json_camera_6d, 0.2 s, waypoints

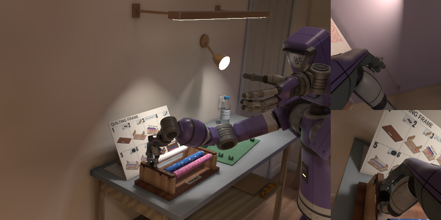R -52 227 1533, -5 96 29, -45 -28 85, 19, tips 14 29 124, 23 64 125, 6 63 124, -10 41 57. L 214 -62 939, -98 -10 18, 20 -54 82, 96, tips 15 12 123, 21 -106 124, 4 -106 125, -13 -107 122. Base. Camera 805, 4 -95 -30
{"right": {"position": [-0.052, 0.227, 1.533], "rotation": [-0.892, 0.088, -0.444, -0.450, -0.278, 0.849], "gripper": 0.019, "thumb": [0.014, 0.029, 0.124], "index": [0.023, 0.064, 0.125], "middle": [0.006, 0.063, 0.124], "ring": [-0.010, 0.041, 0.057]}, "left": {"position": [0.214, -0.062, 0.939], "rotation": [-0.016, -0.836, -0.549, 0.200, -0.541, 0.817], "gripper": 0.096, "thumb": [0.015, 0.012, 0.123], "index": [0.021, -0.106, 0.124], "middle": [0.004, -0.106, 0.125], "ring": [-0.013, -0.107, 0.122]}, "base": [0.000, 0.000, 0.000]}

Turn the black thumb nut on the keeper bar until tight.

{"right": {"position": [-0.052, 0.226, 1.534], "rotation": [-0.956, 0.048, -0.288, -0.289, -0.296, 0.910], "gripper": 0.020, "thumb": [0.015, 0.029, 0.124], "index": [0.023, 0.065, 0.125], "middle": [0.006, 0.064, 0.125], "ring": [-0.010, 0.041, 0.058]}, "left": {"position": [0.214, -0.062, 0.939], "rotation": [-0.017, -0.836, -0.549, 0.201, -0.540, 0.817], "gripper": 0.096, "thumb": [0.015, 0.012, 0.123], "index": [0.021, -0.106, 0.124], "middle": [0.004, -0.106, 0.125], "ring": [-0.013, -0.107, 0.122]}, "base": [0.000, 0.000, 0.000]}
